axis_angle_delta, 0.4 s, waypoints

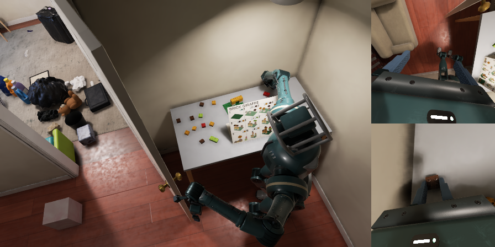R 70 -808 30, -37 -31 -88, -65 76 0, 30. L 432 367 491, 0 0 -100, 0 -100 0, 110. Base. Camera 271 639 1625, 23 -52 -82, -97 -21 -14

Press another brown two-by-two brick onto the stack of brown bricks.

right position: 6.4 6.1 5.3; rotation: 0.02 -0.09 -1.00 1.9; gripper: 0.0
left position: 0.0 0.0 0.0
base: 0.0 0.0 0.0
